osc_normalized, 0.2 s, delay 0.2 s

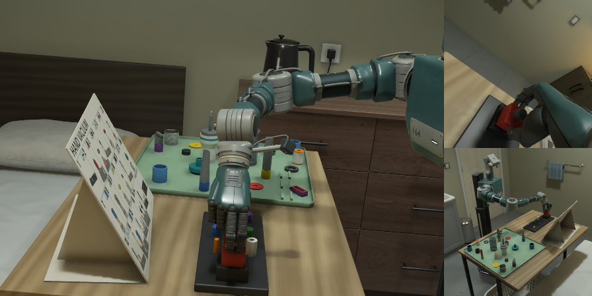R 573 168 90, 0 0 -100, 28 96 0, 38, tips 14 20 124, 24 72 125, 6 73 125, -10 43 56, -22 41 51. Base. Camera 880 1192 615, -24 -92 -31, -97 23 7

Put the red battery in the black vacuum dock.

[-0.007, -0.002, -0.011, 0.000, 0.000, 0.000, 0.51, 0.009, -0.001, 0.004, 0.000, 0.000, 0.000, 0.000, 0.000, 0.000, 0.000, 0.000, 0.000, 0.000, 0.000, 0.000, 0.000, 0.000, 0.000]
